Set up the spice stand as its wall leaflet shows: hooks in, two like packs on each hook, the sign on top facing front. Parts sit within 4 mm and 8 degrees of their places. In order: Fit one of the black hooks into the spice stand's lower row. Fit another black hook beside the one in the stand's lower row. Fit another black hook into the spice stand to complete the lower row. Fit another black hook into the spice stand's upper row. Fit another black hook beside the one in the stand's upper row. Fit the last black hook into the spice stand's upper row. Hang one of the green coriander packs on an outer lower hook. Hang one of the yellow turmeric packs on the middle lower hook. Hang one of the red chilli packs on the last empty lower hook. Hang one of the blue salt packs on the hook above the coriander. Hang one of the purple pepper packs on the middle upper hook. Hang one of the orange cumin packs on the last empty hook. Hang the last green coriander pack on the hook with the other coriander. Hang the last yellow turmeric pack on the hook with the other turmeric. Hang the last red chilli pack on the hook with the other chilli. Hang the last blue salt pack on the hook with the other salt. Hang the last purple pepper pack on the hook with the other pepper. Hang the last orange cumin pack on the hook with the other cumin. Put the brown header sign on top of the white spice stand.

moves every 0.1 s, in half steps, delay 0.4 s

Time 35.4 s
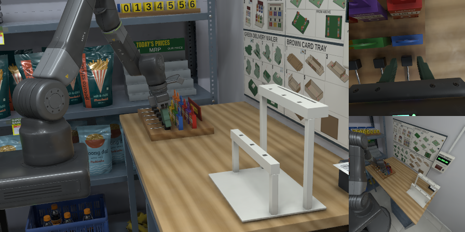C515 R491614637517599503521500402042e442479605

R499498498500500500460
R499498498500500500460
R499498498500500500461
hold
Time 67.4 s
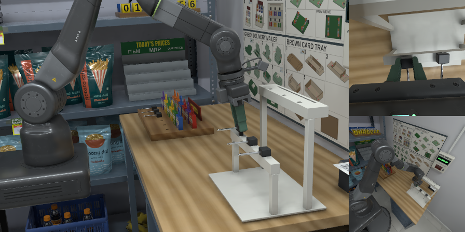C515 R544587526517598503520500402023e463473545

hold
hold
hold
hold
hold
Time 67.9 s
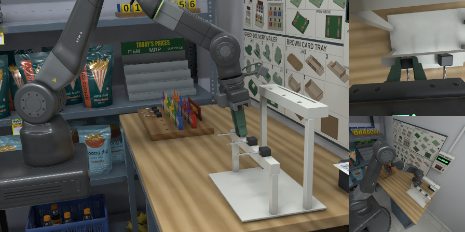C515 R544589526517598503520500402023e465474545

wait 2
R498482501
R496464502
R493456510
R489458523
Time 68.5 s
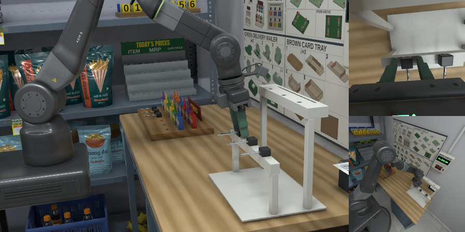C515 R544590526517598503520500402042e465474545

R480464551
R468468579
R461478593
R458488601
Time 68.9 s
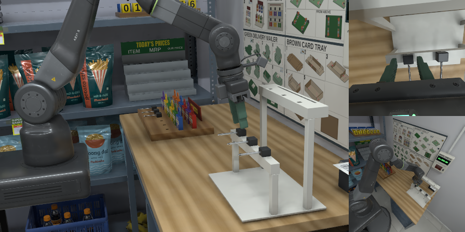C515 R543583527517598503520500402042e461471545

R459496603
R457498602
R457502602
R458504601
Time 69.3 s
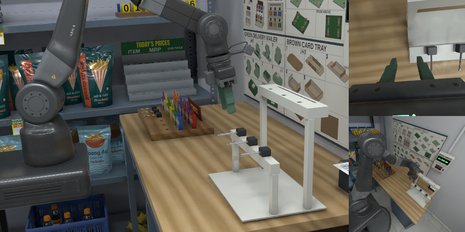C515 R537577544517598503520500402042e452466552

R458508601
R459510603
R458510601
R458512601
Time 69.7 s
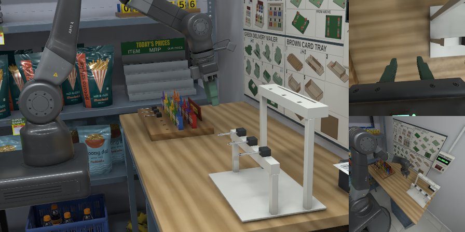C515 R528577567517598503520499402042e445464560

R458514601
R460514600
R459516598
R459518598
